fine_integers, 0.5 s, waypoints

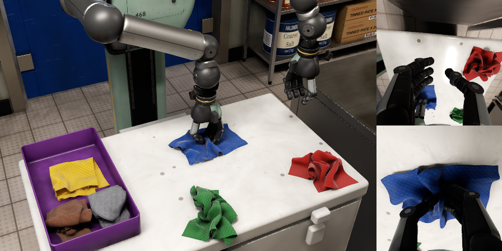R 485 7 867, -1 0 -100, -10 100 0, 3, tips 0 -8 142, 23 10 145, 0 13 145, -23 12 145. L 561 291 991, -1 1 -100, 100 -1 -1, 23, tips 0 21 145, 23 -19 146, 0 -19 146, -23 -20 147. Base. Camera 1491 -527 1780, -72 34 -60, 43 90 0
48525,714,86746,1552,-31314,-63,335,0,-834,14222,2303,1032,14496,0,1270,14533,-2303,1181,14461,56134,29074,99147,-22234,-22019,-76,2276,0,2098,14516,2303,-1916,14640,0,-1948,14649,-2303,-1952,14662,0,0,0

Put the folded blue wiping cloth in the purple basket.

48527,630,87065,1553,-31299,-37,0,0,-335,14025,2303,879,14450,0,952,14465,-2303,1056,14420,56165,29078,99126,-22232,-22020,-82,2318,0,2078,14543,2303,-1992,14627,0,-1960,14644,-2303,-2030,14650,11,-1,0
